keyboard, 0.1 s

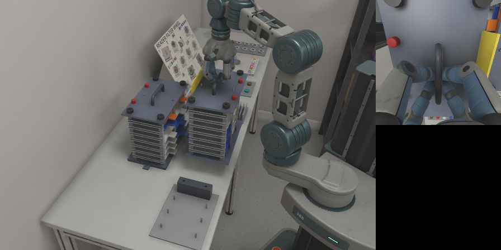R 108 616 1043, 0 100 0, -46 1 89, 7, tips 0 -13 155, 13 0 156, 0 13 156, -13 0 156. Base. Camera 951, 0 62 79, 100 -1 0

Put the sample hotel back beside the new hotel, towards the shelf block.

> d4 f6 w16 x7
